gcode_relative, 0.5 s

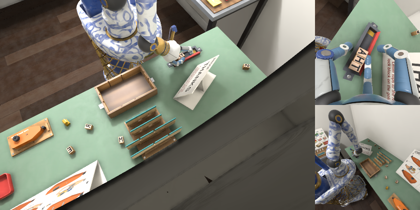R 344 151 35, 9 67 -74, 100 -4 8, 46, tips 0 -49 147, 30 17 147, -8 6 146. Camera 737 -255 736, -34 21 -91, 59 81 -3

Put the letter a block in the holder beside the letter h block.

G91 G1 X2.2 Y0.4 Z10.7 A0.0 B0.0 C0.0 S53.6
M100 (middle) -7.6 9.2 -2.4
